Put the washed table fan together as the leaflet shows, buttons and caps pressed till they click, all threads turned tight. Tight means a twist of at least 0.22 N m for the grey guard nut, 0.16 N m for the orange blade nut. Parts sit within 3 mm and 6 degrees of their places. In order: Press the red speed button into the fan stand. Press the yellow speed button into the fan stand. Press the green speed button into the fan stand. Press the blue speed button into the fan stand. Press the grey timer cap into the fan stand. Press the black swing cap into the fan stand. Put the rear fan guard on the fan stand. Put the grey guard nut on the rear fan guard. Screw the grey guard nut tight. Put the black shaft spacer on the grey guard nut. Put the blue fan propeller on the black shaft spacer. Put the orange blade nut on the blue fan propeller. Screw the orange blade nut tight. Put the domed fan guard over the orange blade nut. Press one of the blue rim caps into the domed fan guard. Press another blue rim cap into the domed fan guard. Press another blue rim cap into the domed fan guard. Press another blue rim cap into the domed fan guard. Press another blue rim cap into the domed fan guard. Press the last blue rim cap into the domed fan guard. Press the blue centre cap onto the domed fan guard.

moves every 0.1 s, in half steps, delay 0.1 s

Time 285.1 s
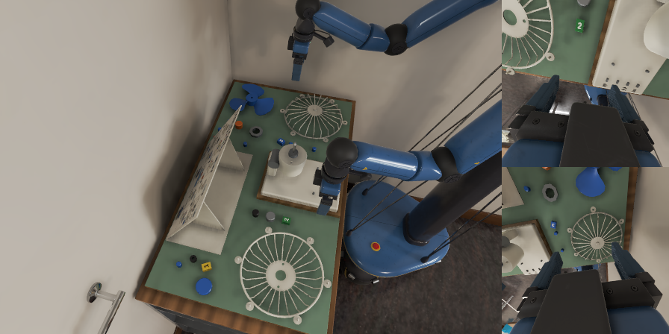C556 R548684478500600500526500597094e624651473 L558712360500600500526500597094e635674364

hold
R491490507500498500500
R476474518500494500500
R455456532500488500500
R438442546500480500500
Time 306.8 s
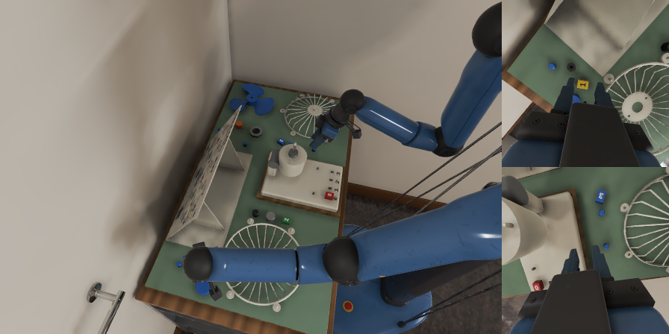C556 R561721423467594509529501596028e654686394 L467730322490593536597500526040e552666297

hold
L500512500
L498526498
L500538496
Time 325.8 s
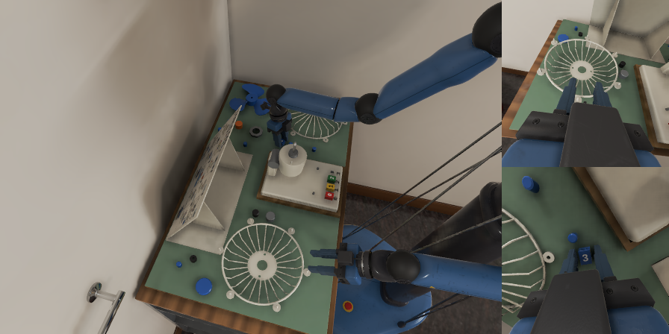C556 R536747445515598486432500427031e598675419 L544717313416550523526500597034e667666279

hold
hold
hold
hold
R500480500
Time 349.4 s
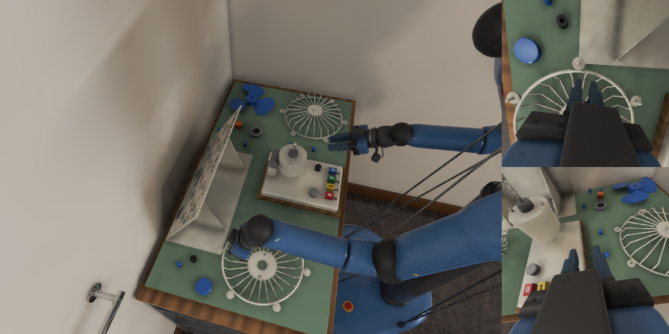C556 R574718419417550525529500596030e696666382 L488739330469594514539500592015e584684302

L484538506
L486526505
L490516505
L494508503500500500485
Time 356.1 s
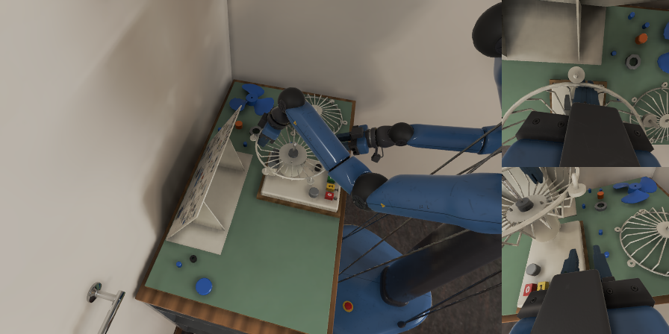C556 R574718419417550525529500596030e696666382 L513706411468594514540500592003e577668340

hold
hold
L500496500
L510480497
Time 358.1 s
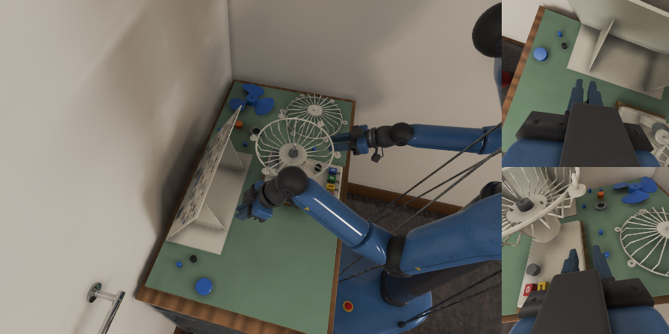C556 R574718419417550525529500596030e696666382 L494705341445583506512500599012e592685304

L481536381501486510500
L478532380499486510500
L476530380499488508500
L477526382501490506500
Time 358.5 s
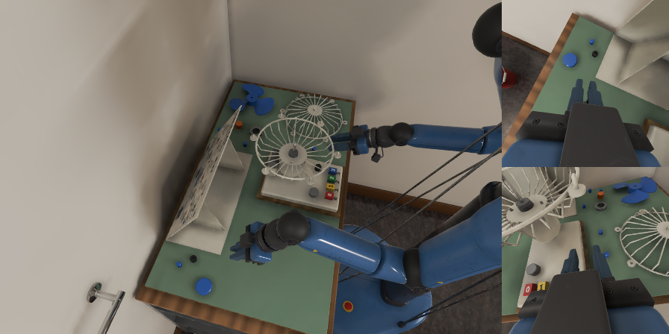C556 R574718419417550525529500596030e696666382 L488714311437578500500500600012e602687296

L477522390500492504500
L482518413498494502500
L484512441
L491506471498498500500
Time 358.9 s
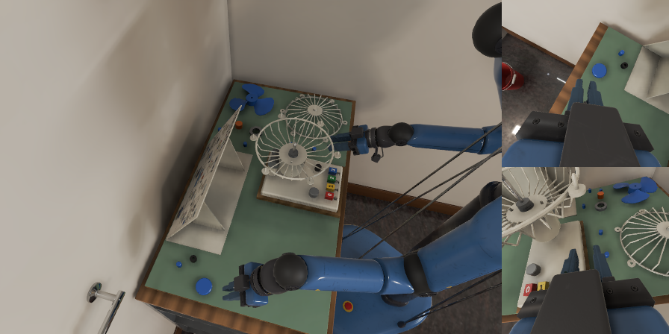C556 R574718419417550525529500596030e696666382 L484719290436576497495500600012e600687295

L497502492500498500500
L500498500
hold
hold
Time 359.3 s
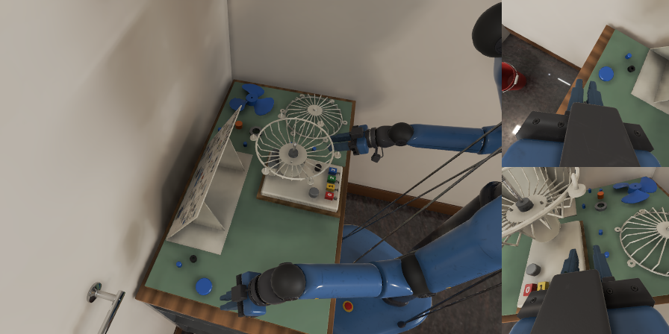C556 R574718419417550525529500596030e696666382 L483720287436576496494500600012e600687294

hold
B500498500
B500491500
B500481500
B500471500
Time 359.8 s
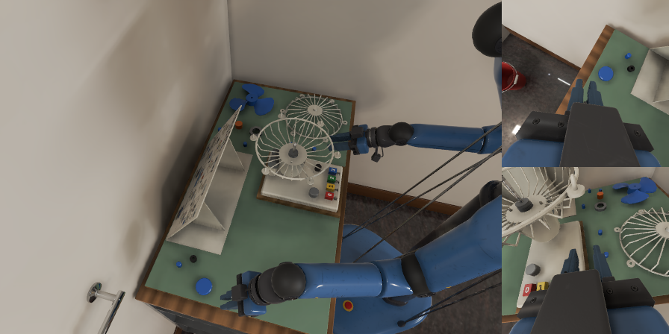C556 R575717420417550526529500596030e698666386 L484720289436576497494499600012e601687298

B500463500
B500456501
B499452501
B499448500
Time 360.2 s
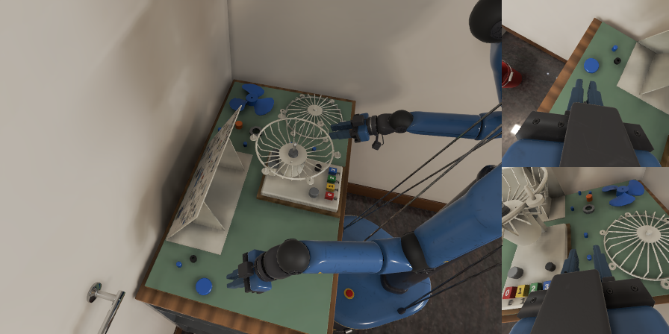C556 R579718435417550525529500596030e701666398 L488720304436576496494500600012e605687311

B500447500
B500448501
B500450501
B500454500
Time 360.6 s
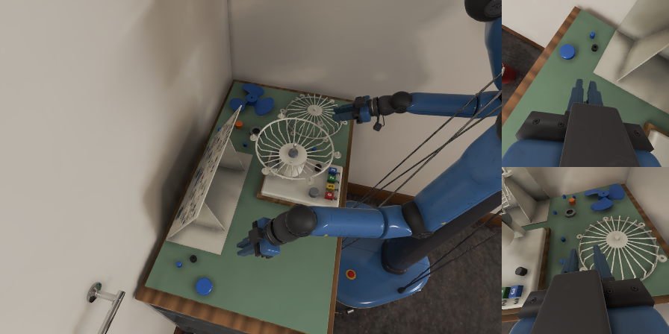C556 R585718457417550525529500596030e708666421 L495719326436576496494500600012e612687333

B500460500
B499468500
B500477500
B500486500
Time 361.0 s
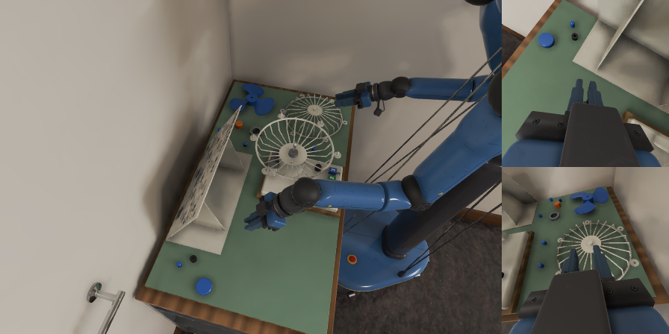C556 R591718475417550525529500596030e713666438 L500719344436576496494500600012e617687350

hold
hold
hold
hold
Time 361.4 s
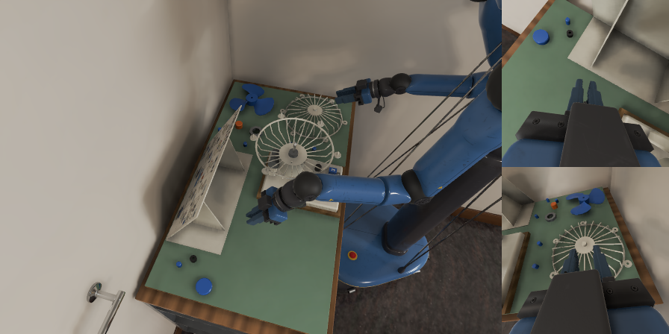C556 R592718478417550525529500596030e714666441 L501719347436576496494500600012e618687354

hold
hold
hold
hold
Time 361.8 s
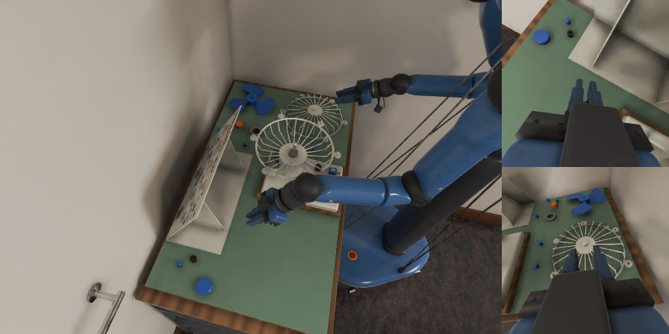C556 R592718478417550525529500596030e714666441 L501719346436576496494500600012e618687354

hold
R475504494500498498538
R447510489500496496500
R418516484497494490500
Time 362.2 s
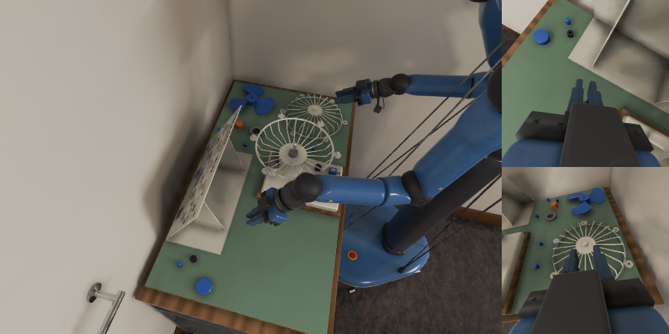C556 R588718477417551524528500596030e710670447 L501720346436576496494500600012e618687354

R400522479494492484500
R389524476494492476500
R389524472493490471500
R391524472493486467500
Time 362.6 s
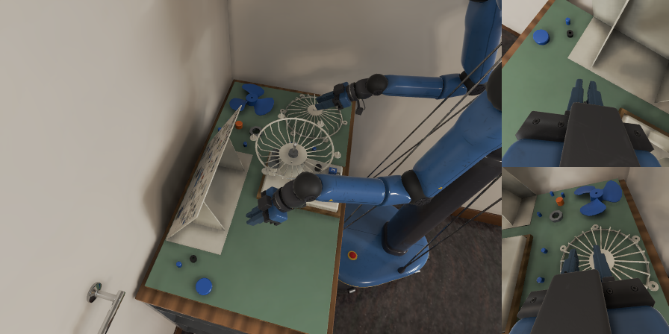C556 R569723473422560519524500597030e693680455 L501719347436576496494500600012e618687354

R395524474493486465500
R397524474495486464500
R397524476495488464500
R395522476495488466500
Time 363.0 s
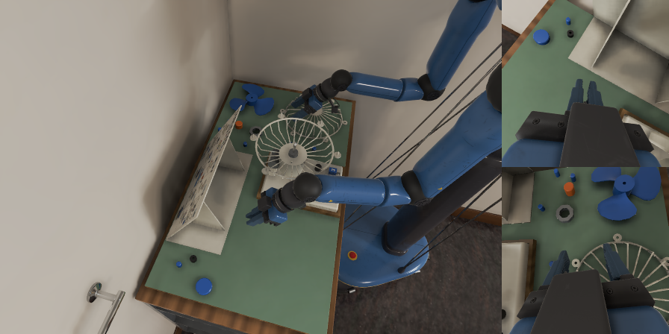C556 R542729466442581507512500599068e651687458 L501720346436576496494500600012e618687354

R393520476497488468500
R395518478498490476500
R402516479500492484500
R426512483501494490500
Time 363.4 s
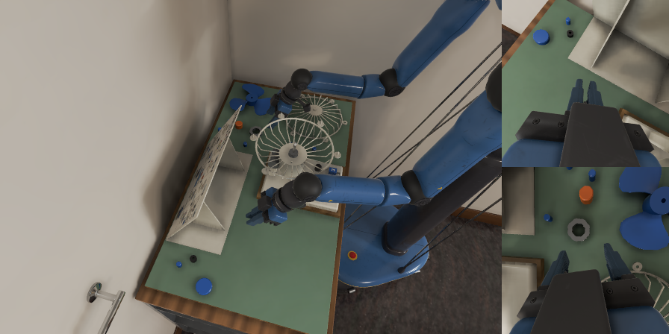C556 R521734462458591502505500600068e625682459 L501720346436576496494500600012e618687354

R451506491500496496500
R476502496
hold
hold
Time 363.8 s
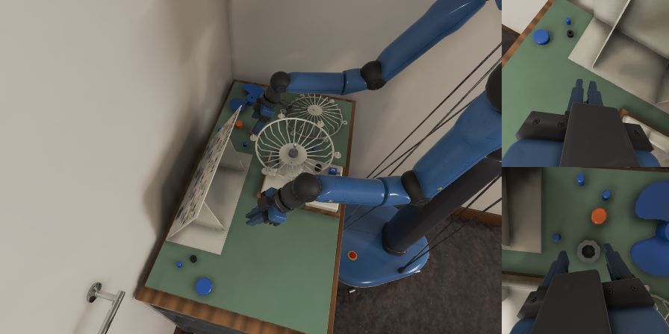C556 R508735459463593501502500600068e610674458 L501720346436576496494500600012e618687354

hold
R500516502
R501534506
R501544506
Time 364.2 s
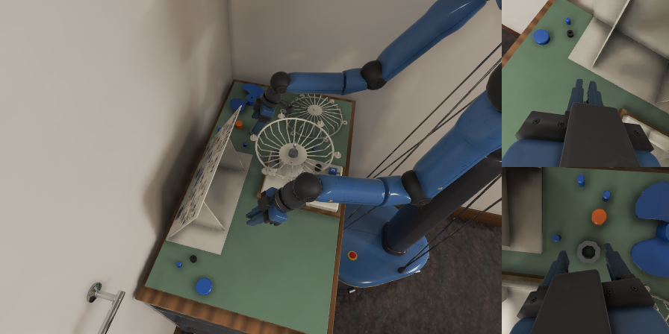C556 R509737459463593501502500600068e610674458 L501720346436576496494500600012e618687354

R500544502
R500532500
R500518500500500500460
R500508500500500500460
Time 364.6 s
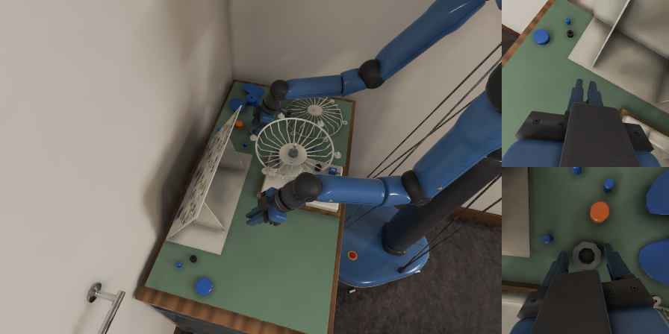C556 R509746460463593501502500600068e608673459 L501720346436576496494500600012e618687354

R500502500500500500460
hold
R502500500500500500460
R502500500500500500490
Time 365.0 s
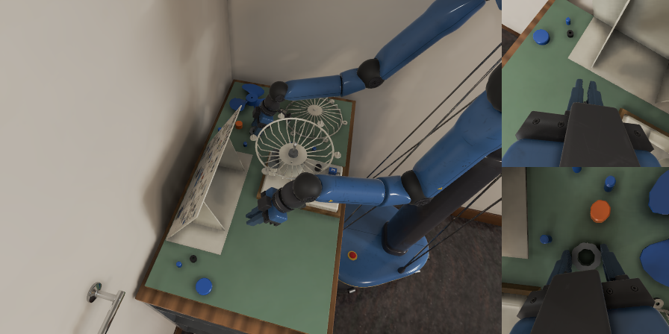C556 R508747460463593501502500600054e608673459 L501720346436576496494500600012e618687354

R502500500500500500490
R502500500500500500490
hold
R500500500
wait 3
R500474500
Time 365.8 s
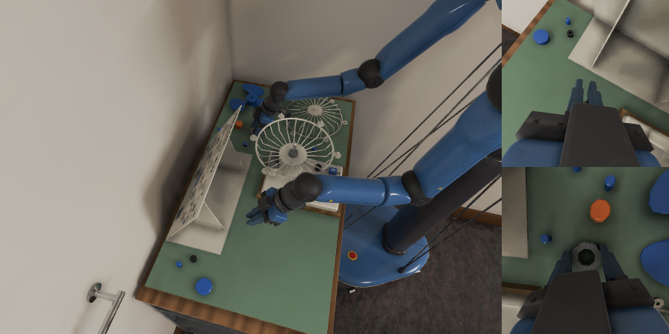C556 R509747460463593501502500600054e608673459 L501720346436576496494500600012e618687354

R500444498
R505416485500496498500
R507396469500494496500
R510388453499492494500
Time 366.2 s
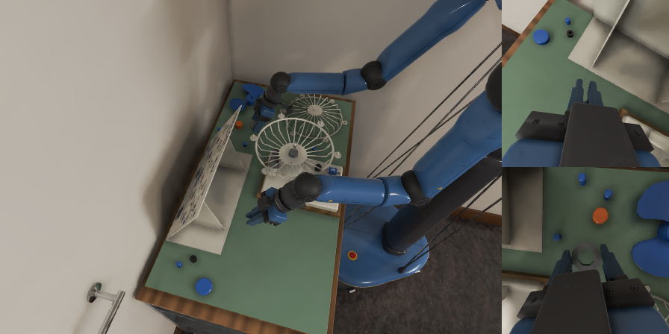C556 R509733458463593500500500600054e611675458 L501720346436576496494500600012e618687354

R510392441499490494500
R506394435500488496500
R498396432500488498500
R493398426500488498500
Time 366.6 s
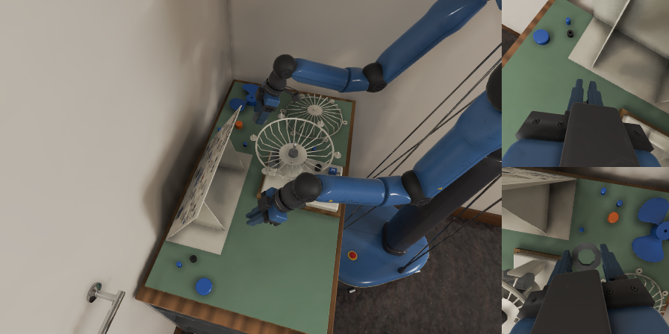C556 R511709445466594497492500600054e609674454 L501720346436576496494500600012e618687354

R496404420500486500500
R514418410500486502500
R537436404500488504500
R559458404498490504500
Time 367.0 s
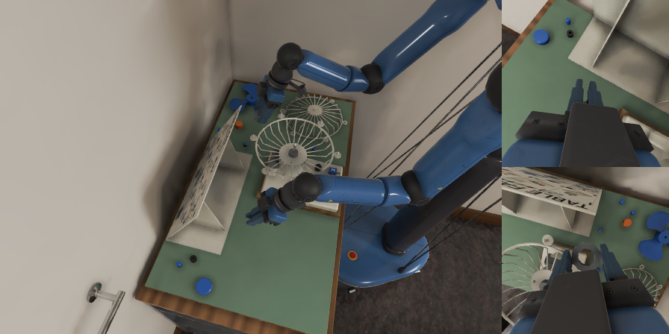C556 R514688424465593494482499598054e604669445 L501720346436576496494500600012e618687354

R575478406498492502500
R582492412498494502500
R581502420
R565508440500496500500
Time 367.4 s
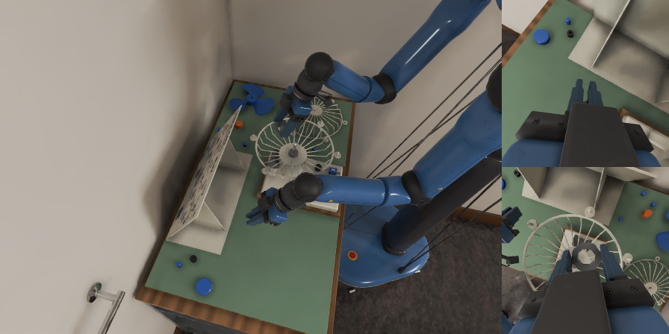C556 R531685405463593491477500597054e614674438 L501720346436576496494500600012e618687354

R544510460
R522508480
hold
hold
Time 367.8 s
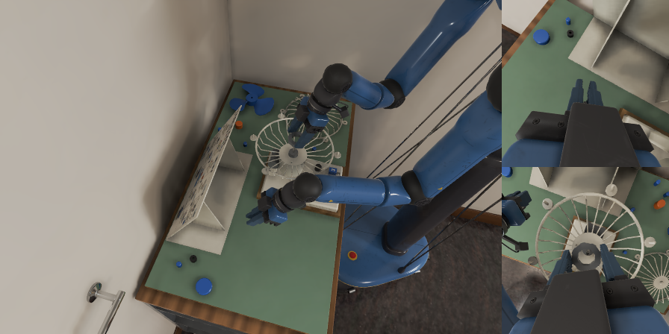C556 R537687399464593491476500597054e618676436 L501720346436576496494500600012e618687354

hold
R498514502
R498530502
R500542502
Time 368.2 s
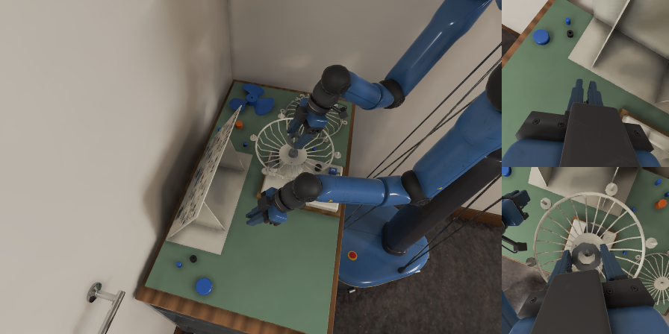C556 R537690399464593491476500597054e619676437 L501720346436576496494500600012e618687354

R500546500
R500542500
R500534500
R500524500
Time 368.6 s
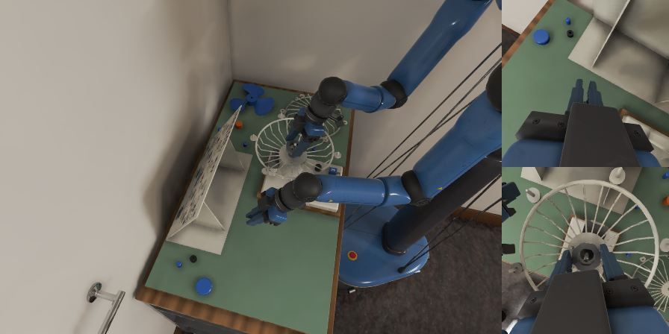C556 R537699400464593491476500597054e622678439 L501720346436576496494500600012e618687354

R500516500
R500512500
R502508500
R502504500
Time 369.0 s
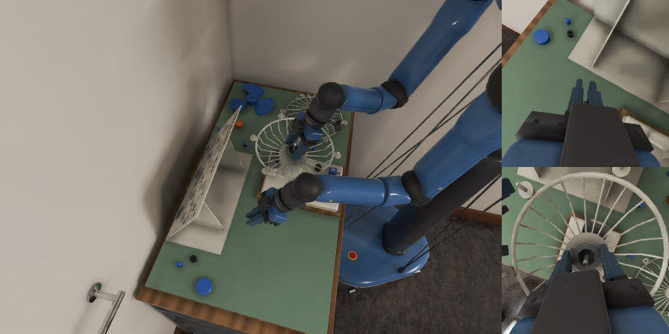C556 R537702400464593491476500597054e623679439 L501720346436576496494500600012e618687354

hold
hold
R500500502500538500500
R500502504500576500500
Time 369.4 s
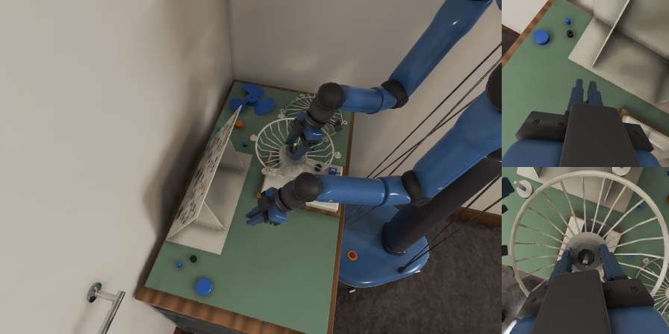C556 R537703400463593492480500598054e623679440 L501720346436576496494500600012e618687354

R500502504500588500500
R500502504500588500500
R502502504498588500500
R502502504498588500500
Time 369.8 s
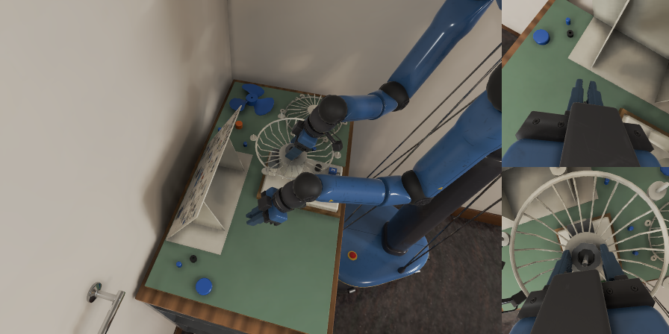C556 R537703401468593520552500585054e619674432 L501719346436576496494500600012e618687354

R504502502500588500500
R504502502500582500510
R502502500498552500508
hold
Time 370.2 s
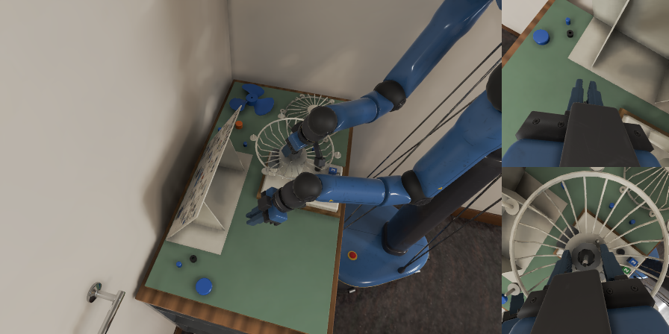C556 R538703402483593534590500545059e611668426 L501720346436576496494500600012e618687354

R500500500
R500498500498492498500
R500498500493456495500
R500498498489418489500
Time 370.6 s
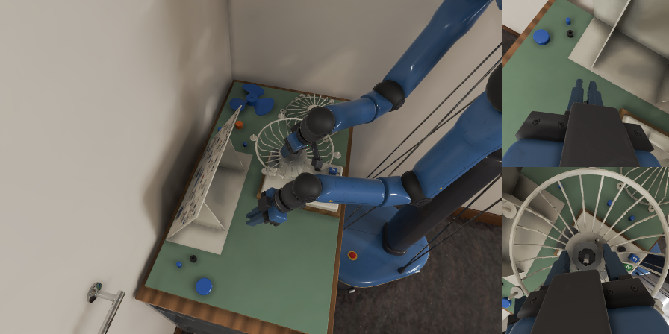C556 R538703401481594529583499556062e613670427 L501720346436576496494500600012e618687354

R502496498489400485500
R502496496490398483500
R502500496494398480500
R502502496498398478500
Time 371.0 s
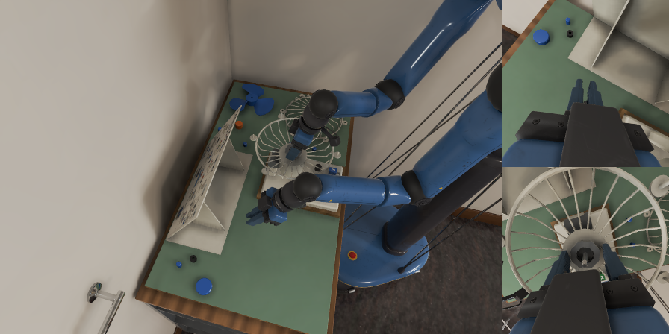C556 R538702401480598506520498598062e615673434 L501719346436576496494500600012e618687354

R502500498502396480500
R502500498506396481500
R502500498510398481500
R502500500513398485500
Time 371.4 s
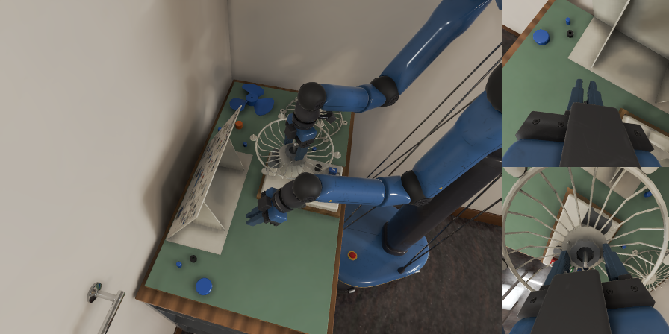C556 R538703400492600499452497588062e611671435 L501720346436576496494500600012e618687354

R502500500507396491500
R502500500504396498500
R500500500500398500500
R500500500500398500500
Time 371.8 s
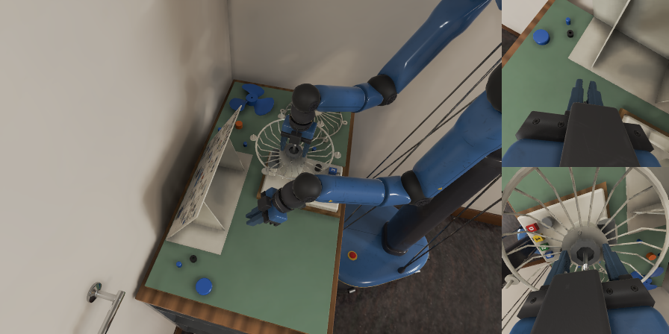C556 R539703400498600501404497527062e608669433 L501720346436576496494500600012e618687354

R500498500500398500500
R500498500500404500460
R500500500500440500460
R500500500500480500460
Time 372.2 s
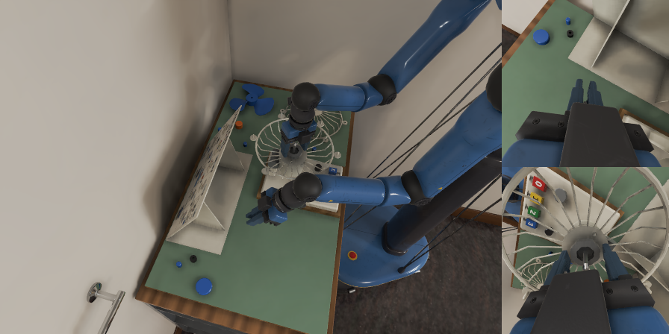C556 R539703400498600499411498455062e608669434 L501720346436576496494500600012e618687354

hold
R500498500500500502460
R500500500500500502490
R500500500498508500490
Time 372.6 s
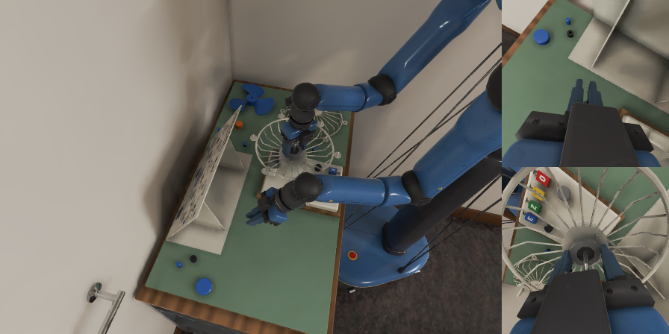C556 R539703400498600499411498454054e608669434 L501720346436576496494500600012e618687354

R500500500498546500490
R500500500498586500500
R500500500498604500500
R500500500498608500500
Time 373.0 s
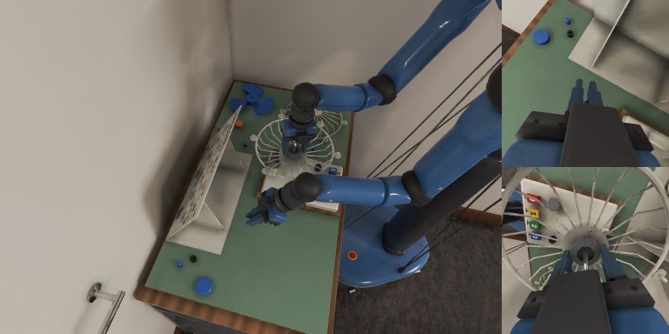C556 R539703400498600499400498496054e608669434 L501720346436576496494500600012e618687354

R500500500500608498500
R500500498500606496500
R500500498500606496500
R500500498498608496500
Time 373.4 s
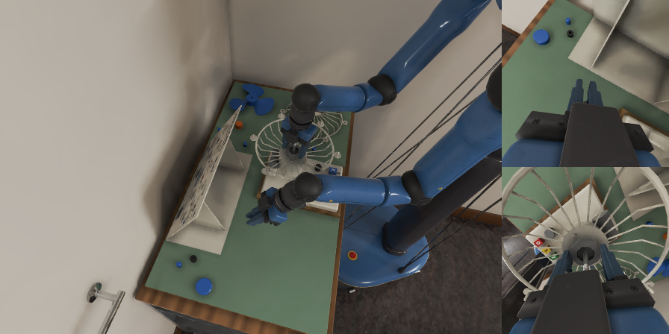C556 R539703400499600501429498571054e608669433 L501720346436576496494500600012e618687354

R500500500498608498500
R500500500496608500500
R500500498496608500500
R500500498496608500500
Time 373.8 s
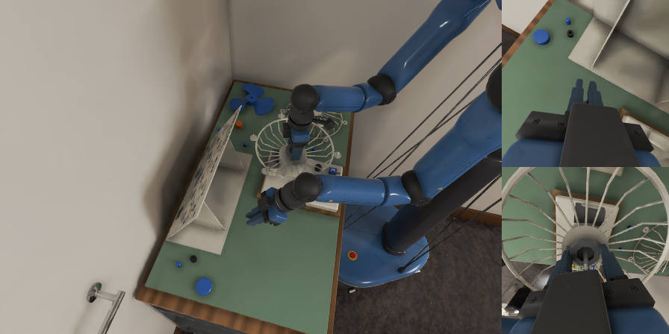C556 R539703400500600501515499599054e607668433 L501720346436576496494500600012e618687354

R500500498496606500500
R500500498496606500500
R500500498498608502500
R500500498498608502500
